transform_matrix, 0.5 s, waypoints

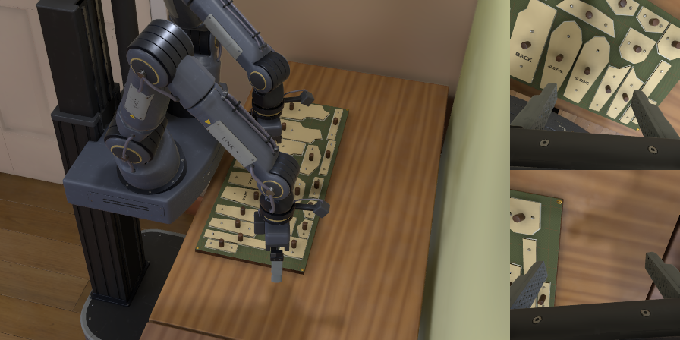R 403 -328 126, 0 0 -100, 26 -97 0, 110. L 319 -81 173, 0 0 -100, 37 -93 0, 82. Base. Camera 612 -1298 1294, -19 71 -68, 97 26 0
right matrix: 0.965 0.261 0.005 0.403 0.261 -0.965 0.002 -0.328 0.005 -0.001 -1.000 0.126; gripper: 0.110
left matrix: 0.928 0.372 -0.004 0.319 0.372 -0.928 -0.002 -0.081 -0.005 0.001 -1.000 0.173; gripper: 0.082
base: 0.000 0.000 0.000

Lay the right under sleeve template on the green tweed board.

right matrix: 0.965 0.261 0.005 0.403 0.261 -0.965 0.002 -0.329 0.005 -0.001 -1.000 0.126
left matrix: 0.928 0.372 0.003 0.321 0.372 -0.928 -0.002 -0.078 0.002 0.003 -1.000 0.176; gripper: 0.110
